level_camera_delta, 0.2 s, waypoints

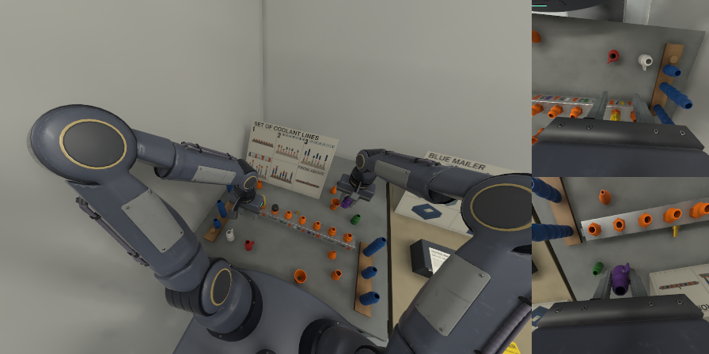R 312 583 377, 0 100 0, -88 0 47, 30. L -66 591 330, 0 100 0, -91 0 40, 45. Base. Camera 742, 0 75 66, 100 0 0

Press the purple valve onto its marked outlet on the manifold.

R460504482500469500471 L500500500501500500500 B501500500
